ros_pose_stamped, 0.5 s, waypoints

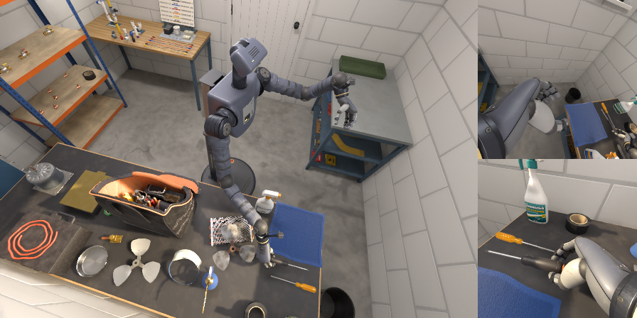R 598 -519 67, 51 12 -85, 25 -97 1, 22, tips 15 28 124, 24 65 126, 6 65 125, -10 41 57, -21 41 52. L 587 128 538, 8 -76 -65, -93 -28 22, 49, tips 15 -15 124, 21 -79 125, 4 -79 126, -12 -80 122, -27 -82 109. Base. Camera 447 -746 1250, -24 49 -84, 86 50 5
right_pose: {position: {x: 0.5975, y: -0.5191, z: 0.0668}, orientation: {x: -0.955, y: -0.122, z: -0.270, w: 0.028}}
right_gripper: {position: 0.0222}
right_thumb: {thumb_x: 0.0149, thumb_y: 0.0278, thumb_z: 0.1242}
right_index: {index_x: 0.0244, index_y: 0.0648, index_z: 0.1256}
right_middle: {middle_x: 0.0064, middle_y: 0.0650, middle_z: 0.1248}
right_ring: {ring_x: -0.0098, ring_y: 0.0411, ring_z: 0.0572}
right_little: {little_x: -0.0215, little_y: 0.0406, little_z: 0.0522}
left_pose: {position: {x: 0.5867, y: 0.1284, z: 0.5379}, orientation: {x: 0.754, y: -0.505, z: 0.268, w: 0.324}}
left_gripper: {position: 0.0493}
left_thumb: {thumb_x: 0.0151, thumb_y: -0.0149, thumb_z: 0.1240}
left_index: {index_x: 0.0210, index_y: -0.0791, index_z: 0.1251}
left_middle: {middle_x: 0.0041, middle_y: -0.0793, middle_z: 0.1256}
left_ring: {ring_x: -0.0124, ring_y: -0.0798, ring_z: 0.1216}
left_little: {little_x: -0.0273, little_y: -0.0822, little_z: 0.1092}
base: {forward: 0.0000, left: 0.0000, turn_left: 0.000}

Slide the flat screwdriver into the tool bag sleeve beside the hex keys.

right_pose: {position: {x: 0.4984, y: -0.5438, z: 0.1721}, orientation: {x: -0.962, y: -0.121, z: -0.246, w: 0.005}}
right_gripper: {position: 0.0072}
right_thumb: {thumb_x: 0.0181, thumb_y: 0.0566, thumb_z: 0.1135}
right_index: {index_x: 0.0214, index_y: 0.0479, index_z: 0.1196}
right_middle: {middle_x: 0.0054, middle_y: 0.0514, middle_z: 0.1191}
right_ring: {ring_x: -0.0105, ring_y: 0.0418, ring_z: 0.0566}
right_little: {little_x: -0.0217, little_y: 0.0421, little_z: 0.0509}
left_pose: {position: {x: 0.5857, y: 0.1287, z: 0.5383}, orientation: {x: 0.754, y: -0.505, z: 0.269, w: 0.324}}
left_gripper: {position: 0.0494}
left_thumb: {thumb_x: 0.0152, thumb_y: -0.0146, thumb_z: 0.1240}
left_index: {index_x: 0.0209, index_y: -0.0796, index_z: 0.1249}
left_middle: {middle_x: 0.0041, middle_y: -0.0793, middle_z: 0.1257}
left_ring: {ring_x: -0.0125, ring_y: -0.0794, ring_z: 0.1216}
left_little: {little_x: -0.0272, little_y: -0.0821, little_z: 0.1092}
